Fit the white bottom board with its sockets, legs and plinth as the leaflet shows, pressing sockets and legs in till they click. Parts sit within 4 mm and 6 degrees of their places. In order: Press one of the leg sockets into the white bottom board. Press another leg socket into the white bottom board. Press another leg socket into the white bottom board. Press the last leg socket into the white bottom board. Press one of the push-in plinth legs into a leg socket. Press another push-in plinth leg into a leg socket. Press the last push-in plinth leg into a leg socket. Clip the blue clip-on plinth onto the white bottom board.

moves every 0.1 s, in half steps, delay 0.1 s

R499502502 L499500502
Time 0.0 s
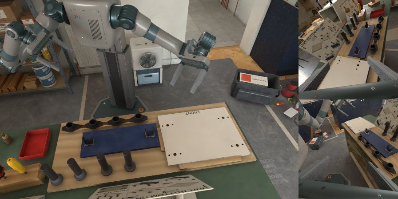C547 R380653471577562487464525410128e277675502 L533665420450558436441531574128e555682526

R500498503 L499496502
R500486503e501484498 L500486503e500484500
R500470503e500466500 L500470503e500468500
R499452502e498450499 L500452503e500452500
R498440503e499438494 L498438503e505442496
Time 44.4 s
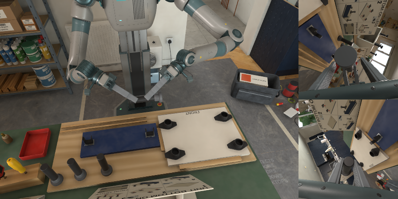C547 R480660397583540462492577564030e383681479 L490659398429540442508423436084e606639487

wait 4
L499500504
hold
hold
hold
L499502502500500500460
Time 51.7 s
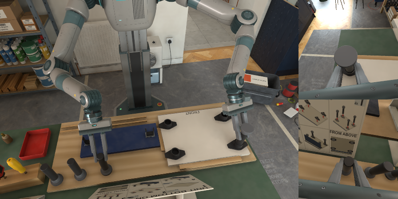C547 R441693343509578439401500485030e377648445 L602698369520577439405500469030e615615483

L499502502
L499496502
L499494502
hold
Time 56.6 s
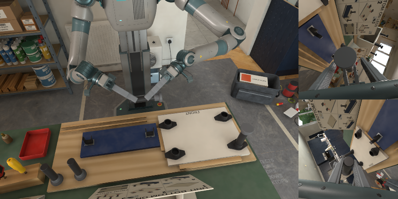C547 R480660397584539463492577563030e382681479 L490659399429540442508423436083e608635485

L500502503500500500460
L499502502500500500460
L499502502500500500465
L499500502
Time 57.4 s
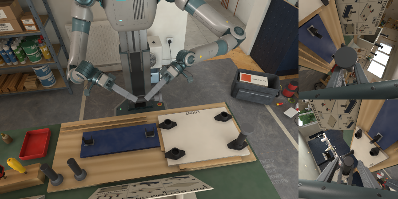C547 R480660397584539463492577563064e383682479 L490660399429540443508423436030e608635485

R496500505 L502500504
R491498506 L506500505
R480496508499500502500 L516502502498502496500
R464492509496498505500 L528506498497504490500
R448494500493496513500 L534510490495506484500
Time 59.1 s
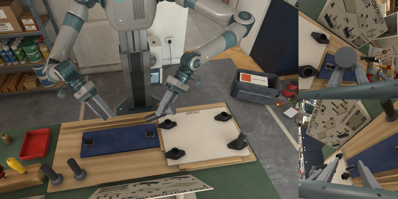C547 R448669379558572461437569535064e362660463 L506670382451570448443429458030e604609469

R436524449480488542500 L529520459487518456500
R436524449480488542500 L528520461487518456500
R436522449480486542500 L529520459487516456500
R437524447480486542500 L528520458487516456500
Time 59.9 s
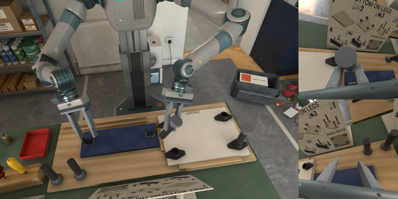C547 R427677360526582449407535510064e358649456 L515677367479581445409463482030e592601457

R437520450480488542500 L526518460487516456500
R442518451482488539500 L526514460488516459500
R449516458485490534500 L525512466489514465500
R462512467488492526500 L518508476490510473500
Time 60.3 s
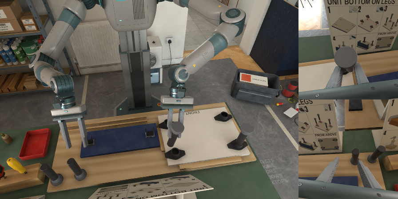C547 R416680351510581442401513500064e357645455 L520680360493580440401487493030e586599453

R477506481490496517500e504502498 L512506487493506483500
R487502491e506504499 L506504495497504490500
Re506504499
hold
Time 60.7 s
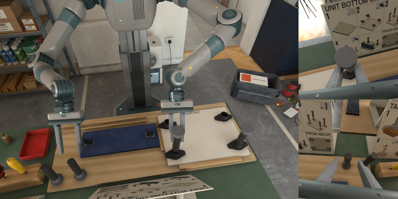C547 R411682346502578437400500497064e357645454 L522681356500578437400499499030e582599451

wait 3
R502500504
hold
R503500502
hold
hold
R500500503
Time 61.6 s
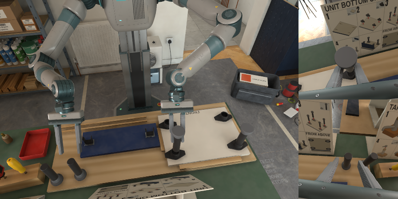C547 R411682346502578437400500497064e357645454 L523681356501578437400500499030e582599451

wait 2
R500502500 L500502503
R500508497500498500500 L499506504
R501518488 L500518510
R502532480 L501532513
R503544468 L501542516502500501500e497518500
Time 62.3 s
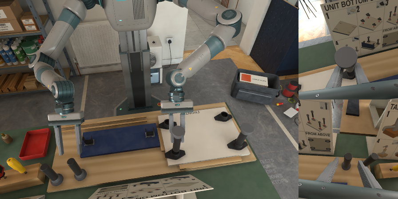C547 R411683345503578437400500496064e357645454 L523682356501578437400500499030e582599451

R504550464 L502546514
R503544468 L502544511
R500534476 L501542508
R501520486 L499538504
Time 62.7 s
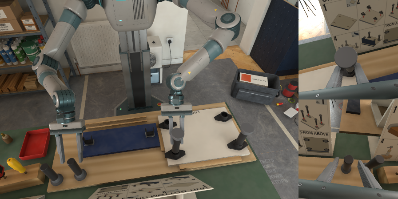C547 R411691339503578437400500496064e363647452 L523690358500578438400500499030e582604451

R501510496500500500460 L499538504
R500502500500500500460 L500542503
R500500503500500500460 L500542503
R500500503499500502469 L499536502
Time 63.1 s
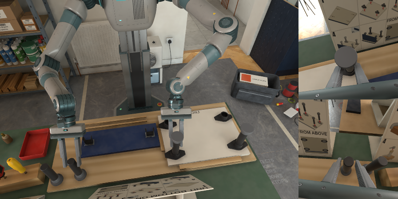C547 R411693338503578437400500496031e364647451 L523696359500578438400500499030e581607451

L499532502
R500502500 L500532503
L500528503
L500518503
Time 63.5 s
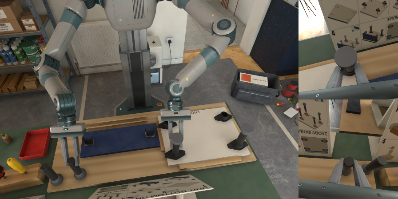C547 R411693338502577437400500496030e364647451 L523698358501577437400500499030e580610451

L500508503
L500500503
R502500501500500500500 L500494503
L499492502
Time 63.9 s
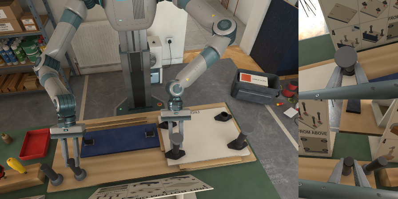C547 R411693338502578437400500496030e364647451 L523698358501578437400500498030e580609451

R500500503 L499492502
hold
hold
L500500503500500500500
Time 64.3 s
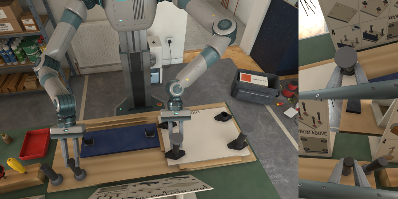C547 R411693337502578437400500496030e364647451 L523698359501579438400500498030e580609451

hold
hold
hold
R500496503 L500500503500500500540
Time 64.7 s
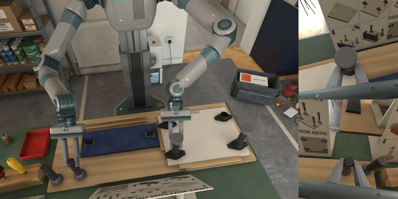C547 R411693338502578437400500496030e364647451 L523698359501579438400500498030e580609451

R500492503 L500500503500500500540
R502480504501500498500 L499502504500500500533
R507468507504500495500 L499500504
R519462518505504489500 L500488510
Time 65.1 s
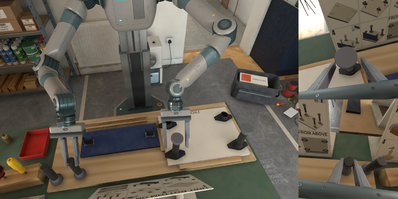C547 R412690338503578438400501496030e363646451 L523698359501579439400500498084e580609451

R532462531508506481500 L500472517497502500500
R546468543512508474500 L499454532499500502500
R554474549515510469500 L499442546501498506500
R557480554516512467500 L497438555504494515500
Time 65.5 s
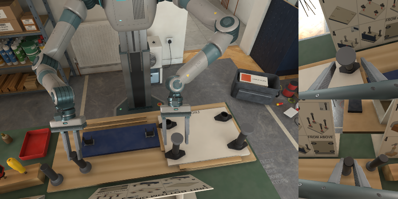C547 R418685344511581442401514501030e362646451 L523691363500578438400499498084e584605453

R560482553516512465500 L494444560508490526500
R559482555516512465500 L491450560511488535500
R560478553516510465500 L488456561512486541500
R559480555517510466500 L485460561513484544500
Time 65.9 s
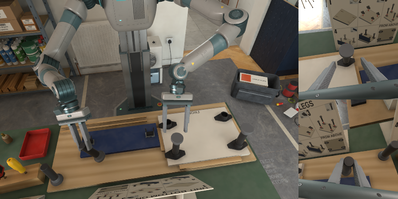C547 R427682351522582448405531509030e363648452 L522683371492581441401485492084e591601457

R559480552517510466500e512524511 L485462561513482544500
R559478552516512465500 L485460561513482544500
R560478553516512465500 L485458561513484544500
R560478553516512465500 L485458561513484544500
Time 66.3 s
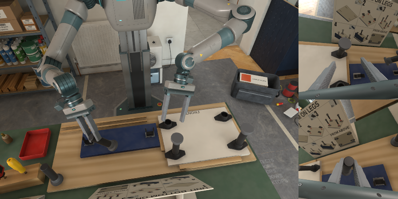C547 R438678361538581454416551520030e364653455 L519675383475580446411459479084e603601467

R560478553517510466500 L487458559514484545500
R559476552516510465500 L485458558514484545500
R557478554517510463500 L485458558514484545500
R557476554517512463500 L485458558513484544500
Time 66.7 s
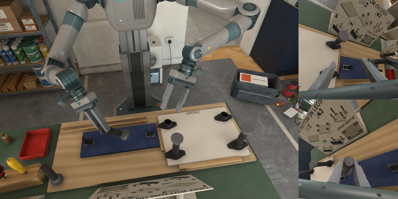C547 R447674369549576458428563529030e365656458 L517669391462577449425442468084e610602473

R557476554517512466500e522538524 L487456559513484544500
R557476551517512466500 L487456559513484544500
R557476551516510465500 L487456559513484544500
R557476551516510465500 L487456559513484544500
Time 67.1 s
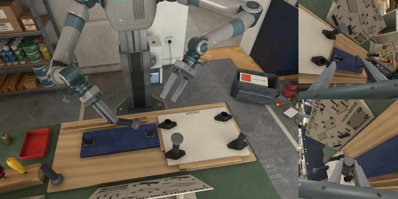C547 R457670377562569462444573541030e368662462 L515661401448569450446428457084e617604483

R557474551516510465500 L486456557513484544500
R557474551516512465500 L484458553513484544500
R557474551516512465500 L480462545513484544500
R555474550516512465500e540546541 L470478525514484545500
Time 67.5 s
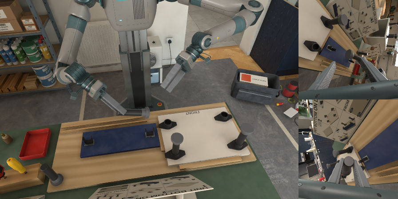C547 R467666386572558463463578551030e372669467 L513654410437558449470421447084e623607493

R554476551516510465500e543548543 L457492501513484544500
R552476547516510465500 L442510478511484543500
R546478543515510469500 L434522462511486540500
R535482533510508475500 L428530453508488530500
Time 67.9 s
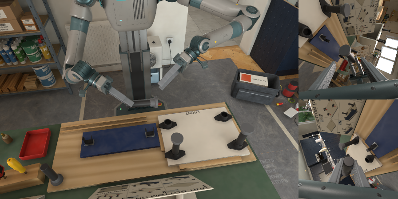C547 R476661394581546463483578560030e379677474 L505652409429545446496421439084e623614496

R524488525506504485500 L430532450506492519500
R512494514504502491500 L437530454
L446526461499498504500
L463520476
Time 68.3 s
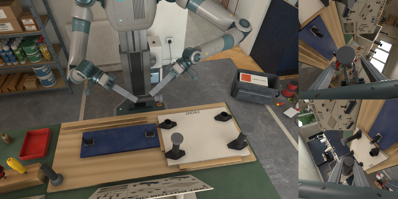C547 R480659397584540462492577564030e383681479 L494657401426539445507423436084e614627488

L478512486
hold
L496502499
hold
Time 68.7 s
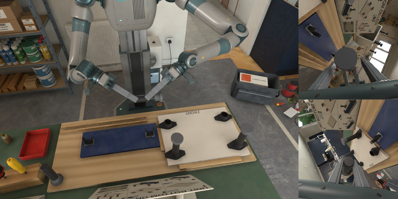C547 R480659397584540463492576564030e383681479 L490659398426538445508423437084e609631484

hold
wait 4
R499502502 L499502502500500500460
L499502502500500500460
L500500503500500500460
